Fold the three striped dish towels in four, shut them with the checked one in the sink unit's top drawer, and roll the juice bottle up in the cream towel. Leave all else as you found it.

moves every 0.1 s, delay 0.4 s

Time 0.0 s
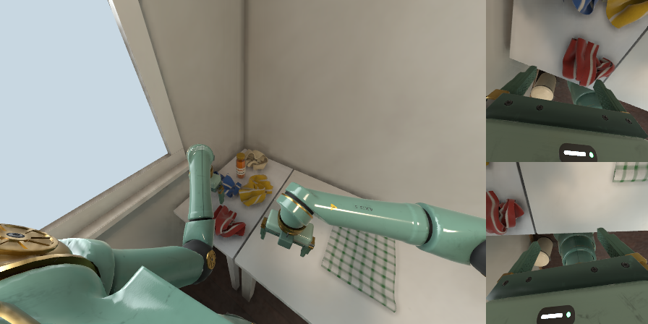C542 R526630299500600500591500458110e591562269 L462639350500600500591500459110e468609283 E524542

hold
E491500
E467500
E434500
E401500
E376501
E365501
E369501
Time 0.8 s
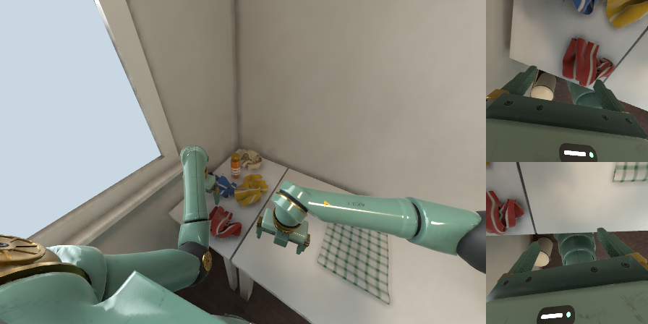C542 R521630301500600500594500465110e588562275 L454639348500600500594500465110e465609281 E520542

E387500
E418500
hold
hold
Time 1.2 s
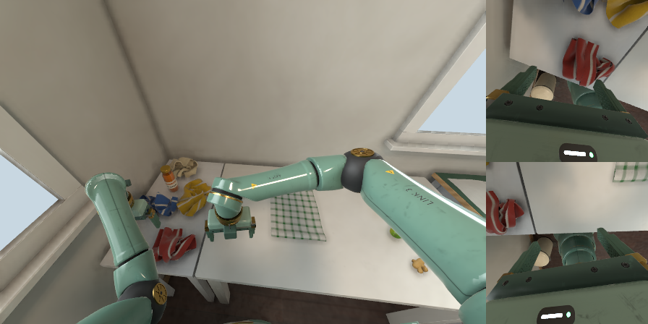C542 R482630304500600500599500515110e553561314 L401639311500600500599500516110e443609258 E491542

hold
hold
hold
hold
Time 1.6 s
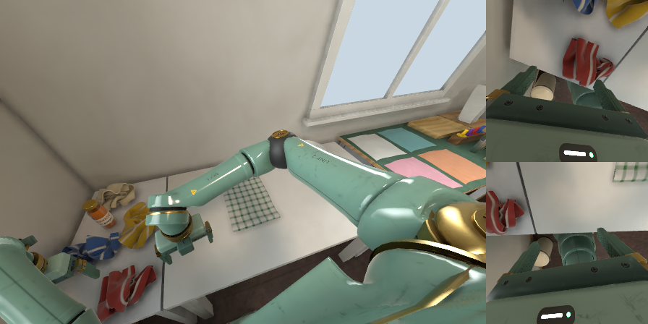C542 R458630295500600500588500548110e521561329 L378639274500600500588500548110e436609239 E471542

hold
E495499
E476496
E445490
E411484
E382479
E365476
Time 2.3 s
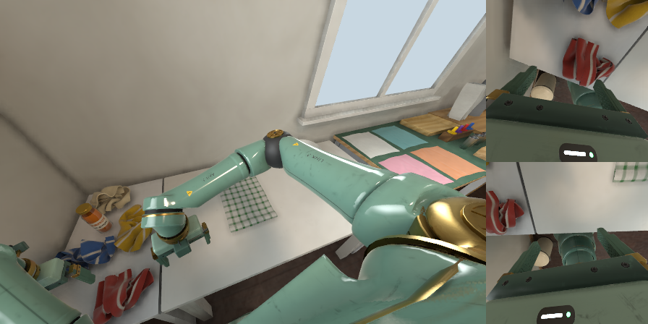C542 R456630294500600500587500550110e519561329 L377639271500600500586500550110e436609237 E469542

E363476
E376478
E402482
E437488
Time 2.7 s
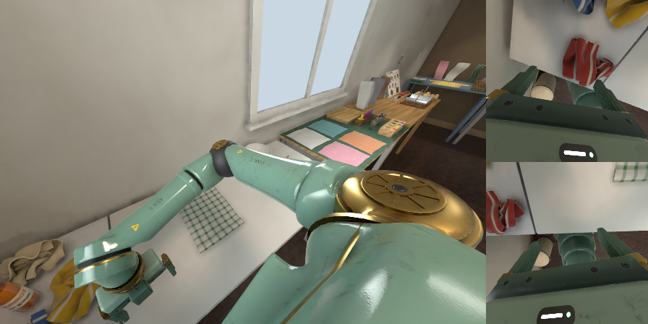C538 R435631274500600500562500579110e480563330 L370640223500600500561500579110e437611213 E448538

hold
hold
hold
hold
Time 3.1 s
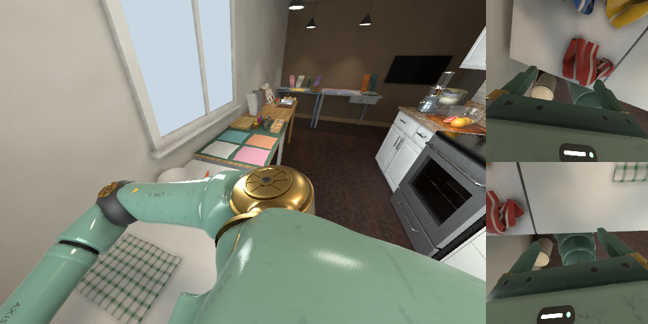C533 R421633240500600500519500598110e435565310 L386642166500600500519500598110e450613188 E421533

hold
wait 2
E506500
E521500
E541500
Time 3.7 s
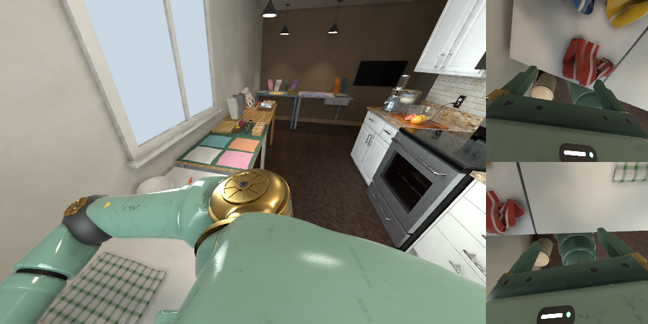C532 R420633232500600500508500600110e427565303 L394642154500600500508500600110e455613182 E414532

E564500
E587499
E608499
E628498
E645498
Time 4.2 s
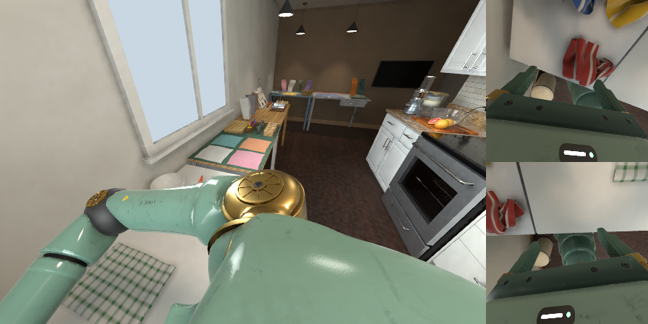C532 R421633239500600500519500598110e435565310 L386642165500600500518500598110e451613187 E420532

E660498
E671498
E680498
E684498
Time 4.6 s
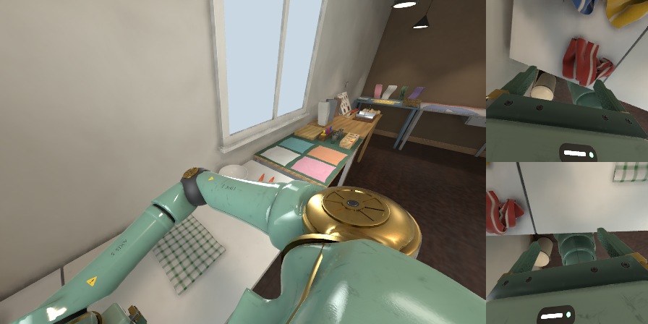C531 R435634272500600500561500579110e479565329 L370643221500600500561500579110e437613212 E447532

E686498
E684498
E679498
E670498
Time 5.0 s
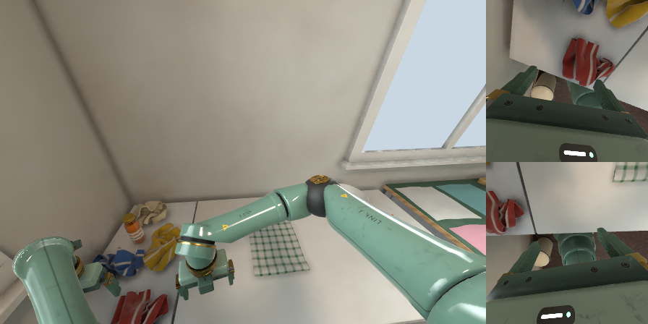C531 R481634302500600500599500517110e552566314 L399643308500600500598500518110e442614256 E489531

E657498
E643498
E627499
E607499
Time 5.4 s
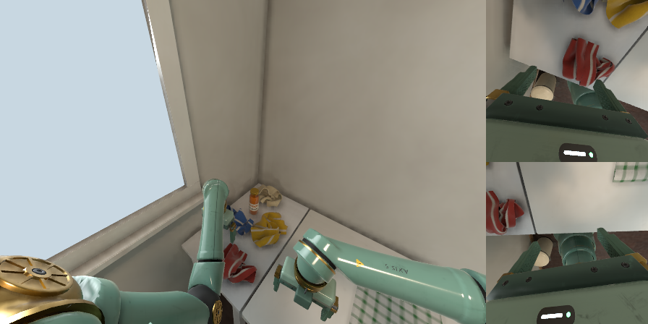C531 R539634290500600500581500442110e597566248 L486643353500600500582500442110e479614286 E535531

E584499
E561499
E537499
hold
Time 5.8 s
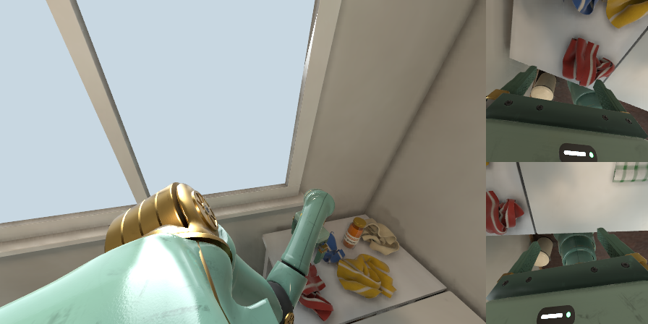C530 R566634259500600500538500408110e593566192 L554643340500600500539500408110e512614286 E567530

hold
hold
hold
hold
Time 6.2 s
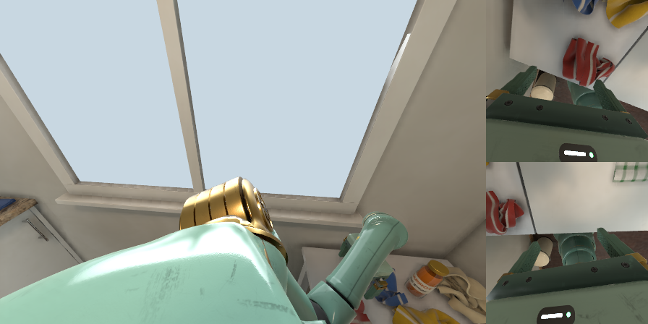C530 R572634236500600500508500400110e578566164 L585643317500600500509500400110e530614278 E585530

hold
E499501
E489505
E466513
E435525
E403537
E376548
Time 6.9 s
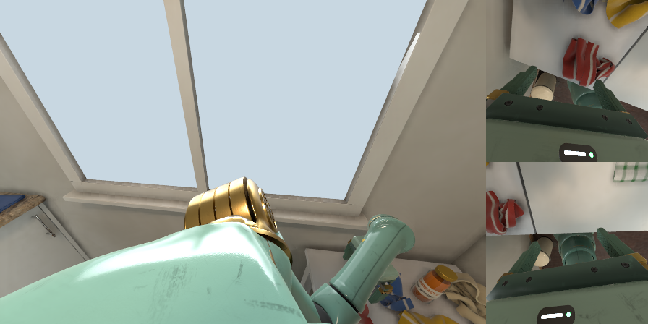C530 R572634234500600500506500400110e576566163 L587643315500600500507500400110e531614278 E586530

E357555
E346559
E346559
E356556
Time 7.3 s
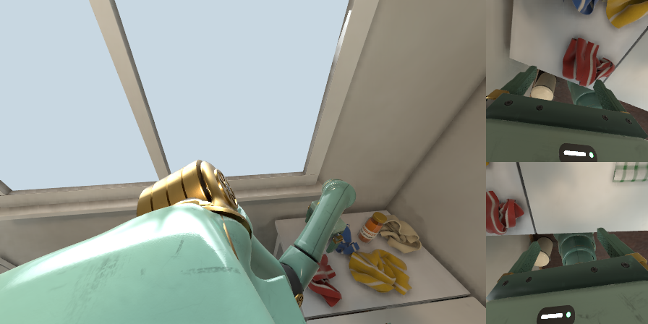C536 R567632256500600500534500406110e591564189 L559641338500600500535500406110e515612286 E569536

E377548
E404537
E439523
hold
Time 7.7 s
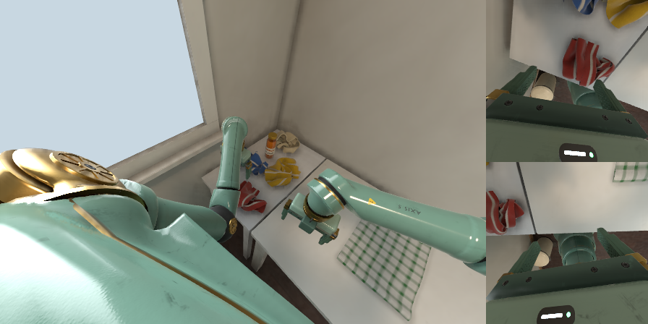C549 R541627292500600500579500439110e598559248 L490636356500600500580500440110e481607289 E537549

hold
hold
hold
hold
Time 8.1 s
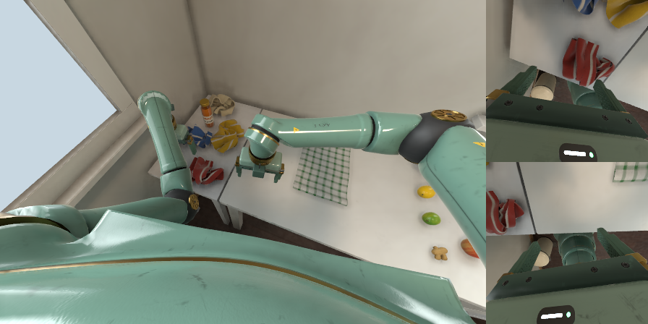C559 R507624308500600500598500483110e578556296 L432633342500600500599500483110e455603278 E509559

hold
R509499496500501500495 L503504501500508500494
R518498493500502500490 L506508503500515500489
R523497492500502500500 L507510503500518500500
R523497492500502500495 L507510503500519500494
R522497492500502500500 L507511503500519499500
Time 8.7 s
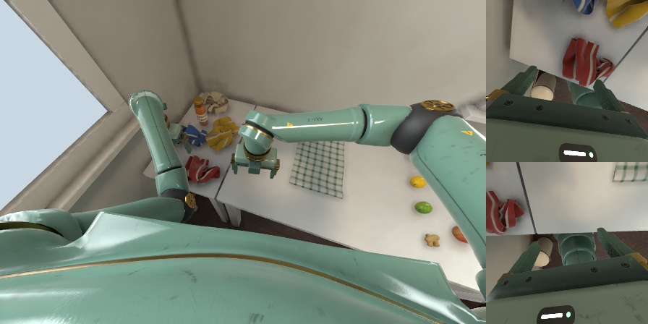C560 R506624309500600500599500485110e576555298 L430633340500600500599500486110e454603277 E508560

R522498493500502500495 L507510504500518499494
R522498493499502499500 L507510503500518500500
R522498492499502499495 L507509503501518500495e480503497
R522497492500502500500 L507510503501519499500
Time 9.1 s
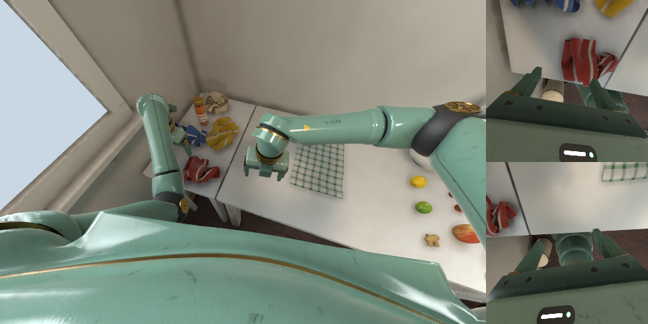C560 R514623306500600500598501482095e585554295 L432637342499600500592500461093e449605275 E508560

R522497492500502500495 L506510504500519499494
R522498492500502500500 L507510504500518500500
R522498492500502500495e520499486 L507509504501518500494
R522497493500502500500e520499485 L506509503501518499500
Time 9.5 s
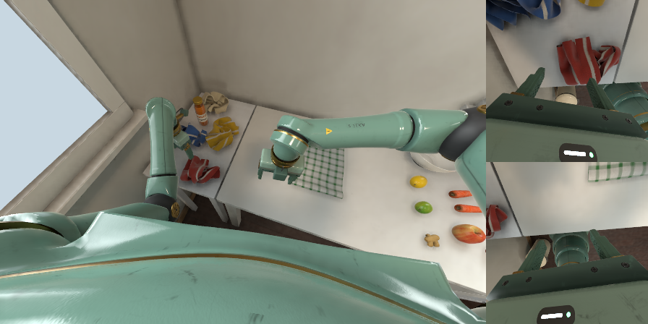C560 R524622303500600500598500479085e594553291 L435641343499600500578500438082e442607274 E508560

R522497492499502499495e519497485 L506510503500519499495
R522498492499502499500 L507510504500519500500
R522498492500502500495 L507509504500518500494
R522498492500502500500 L507509504501518500500
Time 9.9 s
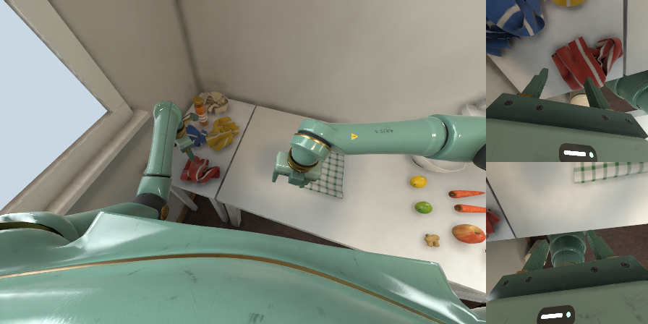C560 R533621299499600500597501476075e603551285 L438645345499600500558500419070e435607275 E508560

R522497492500502500495 L506509504501518499494
R523497493500502500500 L506510503500519499500
R522498493500502499495 L506510503500518500494
R522498492500502499500 L507510504501518500500
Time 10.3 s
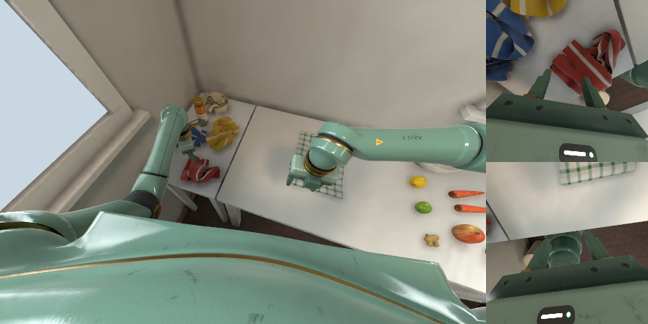C560 R543620296500600500596500473065e612550278 L441650347499600499533500406059e430606276 E508560

R522497492500502500495 L507509504501518500495
R522497492500502500500 L507509504500519500500
R520498493499502500500 L506509503500517499500
R513499496 L503505502500510499500
